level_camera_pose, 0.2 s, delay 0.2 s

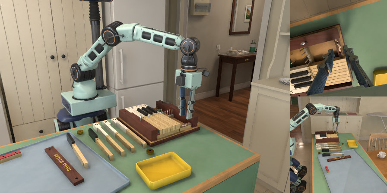R 173 375 880, -1 100 1, 55 1 -84, 30. Base. Camera 472, 0 32 95, 100 0 0
R543594470499600501555501416030 B500500500

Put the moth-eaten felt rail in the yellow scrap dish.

R543597470500600501555501416030
